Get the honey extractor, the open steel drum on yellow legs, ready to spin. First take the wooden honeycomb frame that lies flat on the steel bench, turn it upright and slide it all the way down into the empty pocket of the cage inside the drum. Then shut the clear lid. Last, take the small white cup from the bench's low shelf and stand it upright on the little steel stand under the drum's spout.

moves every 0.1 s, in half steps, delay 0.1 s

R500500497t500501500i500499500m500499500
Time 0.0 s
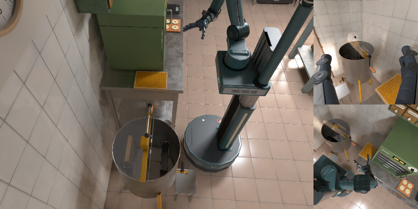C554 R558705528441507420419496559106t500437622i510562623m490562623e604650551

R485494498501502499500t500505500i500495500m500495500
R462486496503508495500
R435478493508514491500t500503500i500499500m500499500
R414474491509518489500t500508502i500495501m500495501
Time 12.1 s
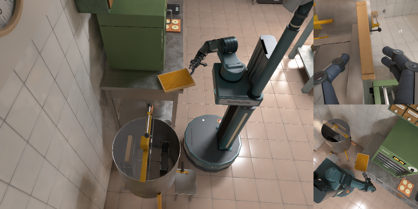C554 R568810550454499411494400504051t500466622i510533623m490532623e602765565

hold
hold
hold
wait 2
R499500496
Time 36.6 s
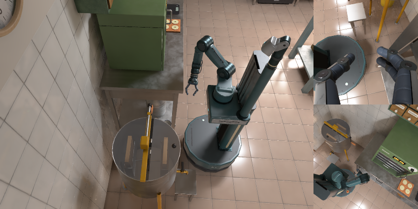C554 R569845522482567428403500524034t500475622i510524624m490524623e586751557

R501530499e500532500
R499536499e502536496
R499530499e506532495
R499522499e504524496
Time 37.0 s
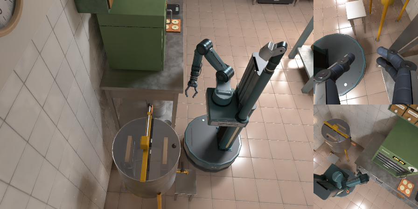C554 R569852522482567428403500524034t500475622i510524624m490524623e586758556

R501514499
Re497506503
hold
R499500499
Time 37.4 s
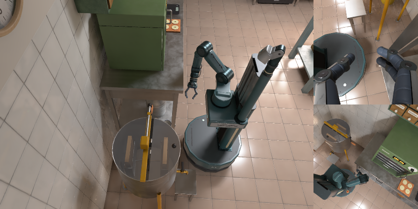C554 R570855522482567428403500524034t500475622i510524624m490524623e587761556

hold
hold
hold
R499506499
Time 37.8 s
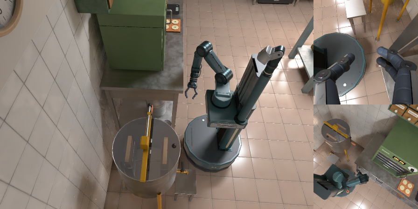C554 R569855522482567428403500524034t500475622i510524624m490524623e587761556

R499514499e500516500
R499524499e501526499
R501532499e501534499
R501540499e500540500
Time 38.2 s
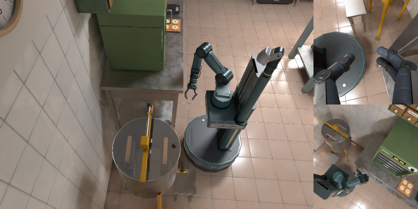C554 R569859522482567428403500524034t500475622i510524624m490524623e587764556

R499546499e500548500
R499550499e496550504
R500542500e496542504
R501540499e499540501
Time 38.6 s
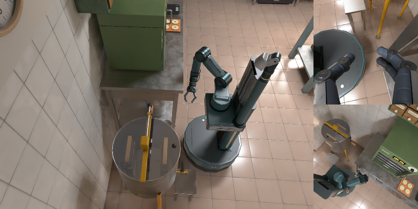C554 R569870522482567428403500524034t500475622i510524624m490524623e586774557

R500540497e502540496
R499544499e500544497
R500544500e500546500
R501544499e500546500
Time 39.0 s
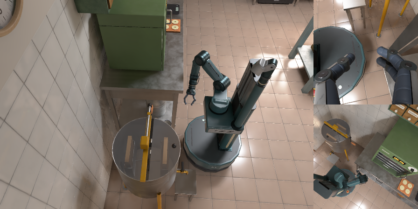C554 R569879522482567428403500524034t500475622i510524624m490524623e586783557

R500544497e501546499
R499538499e499538499
R500538500e499540501
R500542500e500544500
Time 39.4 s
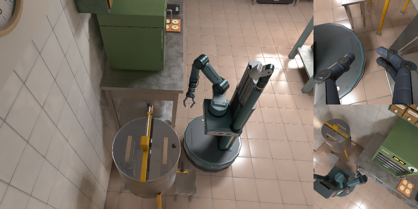C554 R569888522482567428403500524034t500475622i510524624m490524623e586792557

R501544499e500546500
R500544497e500544497
R499548499e499548499
R500546500e499548501
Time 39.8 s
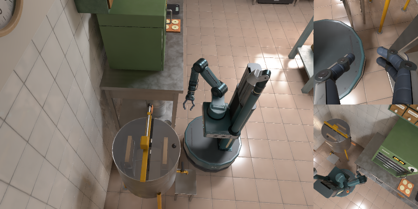C554 R569898522482567428403500524034t500475622i510524624m490524623e586802557

R500546500e499546501
R500542500e501544499
R499544499e500546497
R500544497e500544497
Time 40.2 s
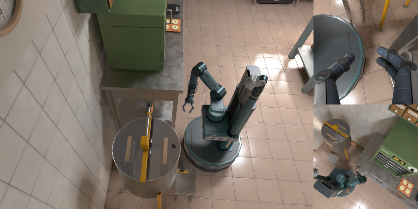C554 R569908522482567428403500524034t500475622i510524624m490524623e586812557

R500546500e500548500
R500544500e500546500
R500542500e500544500
R500536497e503538495
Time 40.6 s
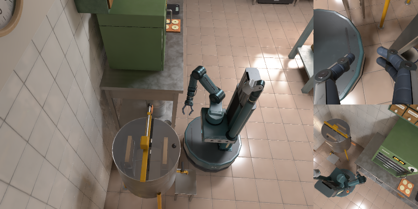C554 R569918522482567428403500524034t500475622i510524624m490524623e586822557

R499530499e505530493
R500520500e500520500
R500510500e501514501
Re500506500
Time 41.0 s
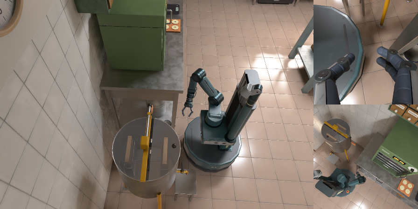C554 R569923522482567428403500524034t500475622i510524624m490524623e587828556

hold
hold
hold
hold
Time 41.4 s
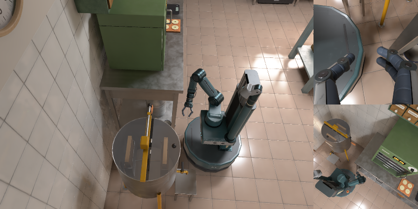C554 R569923522482567428403500524034t500475622i510524624m490524623e587829556

R492510499504506496500
R483520502509514495500
R473528505512520492500
R468532509515526492500
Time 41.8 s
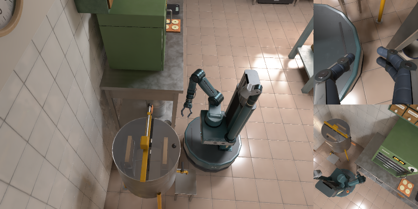C554 R567926523479570432405502530034t500475622i510524624m490524623e586829555

R465534512516530494500
R466532516513532497500
R465530518510534499500
R463528519507534502500
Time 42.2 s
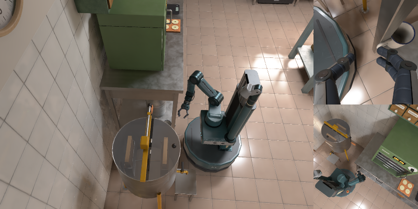C554 R559934526469577445414502551034t500475622i510524624m490524623e582832553

R459528517504534504500
R457528514501534507500e480532502
R454530511498534507500
R448532508497534508500
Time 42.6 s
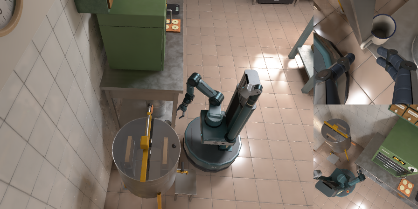C554 R550940530454577456429498571034t500475622i510524624m490524623e579838553

R445532504495534510500
R442532501494532511500
R439532498492530509500
R441530494492528509500
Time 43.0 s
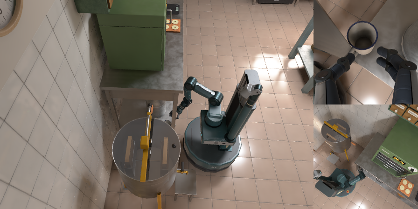C554 R537947531439572465449498586034t500475622i510524624m490524623e573848551

R452524494494524508500
R468518497494518505500
R483508496
hold
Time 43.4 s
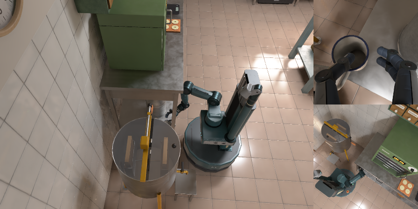C554 R528952530431567472462501593034t500475622i510524624m490524623e566856547

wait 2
R500500500
R500502500t500504500i500495500m500495500
R496514498t500505500i500494500
R492526497t500505500m500495500
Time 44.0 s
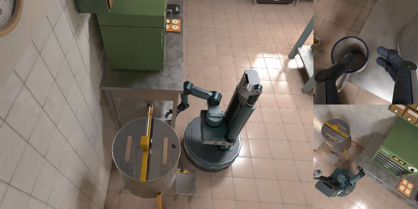C554 R527952530431567472463500593033t500476622i510524624m490523623e566857546

R489532494t500504499i500496499m500497499
R489532494t500510497i500492498m500492498
R489532496t500505500i500494500m500495500
R490528498
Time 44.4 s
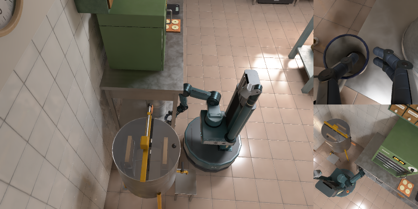C554 R525958529431567472462501593020t500483621i510517623m490517623e564863545

R496516498t500501502i500497501m500497501
Rt500503501i500495500m500496500
Rt500505500i500494500m500495500
R500500500501500501500t500506500i500494500m500495500
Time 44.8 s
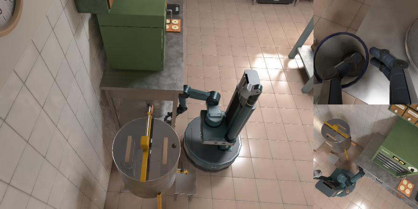C554 R524962529431567472463501593011t500487622i510512623m490513623e563867545

Rt500506500i500494500m500495500
Rt500505500i500494500m500495500
Rt500505500i500499500m500495500
Rt500505497i500495497m500496498
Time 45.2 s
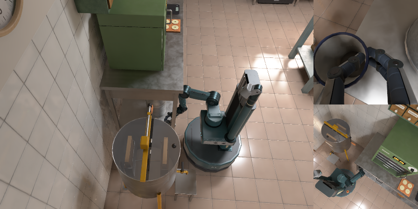C554 R524962529431567472463500593000t500493623i510506624m490508623e563867545

Rt500516491i500486493m500488494
Rt500521487i500482490m500484491
Rt500519488
hold
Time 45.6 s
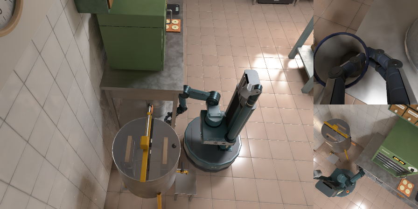C554 R524962529431567472463500593000t500495622i510505623m490506623e563867545

hold
R502486506i500483491
R506472513
R511470525
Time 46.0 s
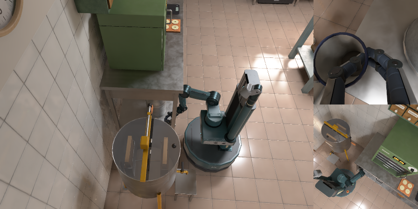C554 R524961530431567472463500593000t500495621i510505623m490507623e563866545

R514474533t500520488i500483491m500482491
R514478533t500519489i500484492m500484492
R511482528
R506490516t500522486i500483491m500482490
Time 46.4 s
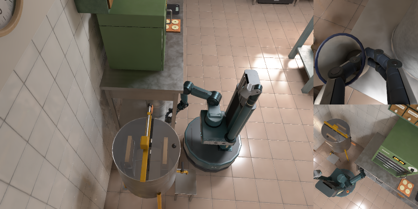C554 R527956536431567472463500593000t500495622i510504623m490506623e567861550

Rt500524484i500481490m500480489
R500498500t500526481i500479488m500478487
R500498500
R503496503
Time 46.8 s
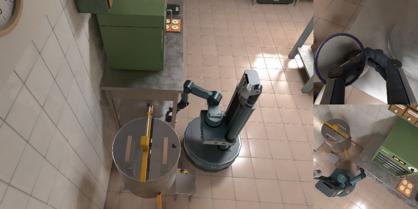C554 R527955538431567472463500593000t500495622i510504623m490506622e568860552

R515478511499494499500t500526482
R530456519499484496500
R548440527499474496500
R564432527498468494500
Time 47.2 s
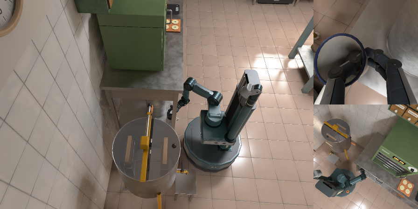C554 R532949541435568467455501590000t500495621i510504623m490506622e572855555

R574436517498466494500
R579448499498464494500
R581462474496462493500
R577472451496464493500
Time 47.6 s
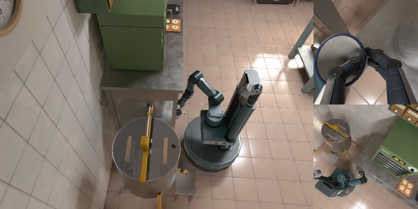C554 R548936542448570451435504575000t500495621i510504623m490506622e584841562

R564482427496466493500
R551488410498470494500
R537492400498474494500
R528494395497478497500
